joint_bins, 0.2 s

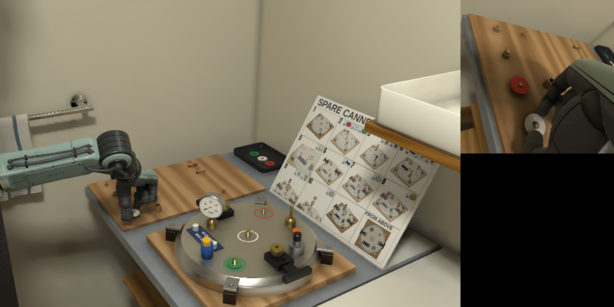R joints 66 -19 116 32 -79 -61, 306 -219 21, 0 0 -100, 100 -9 0, 13, tips 22 33 129, 24 78 131, 8 53 83, -13 49 74. Torso joints 725. Base. Camera -766 -605 696, 90 13 -41, 15 -99 3

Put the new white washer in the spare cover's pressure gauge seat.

129 129 135 127 122 132 0 128 128 128 128 128 128 128 128 126 128 128 127 128 128 128 128
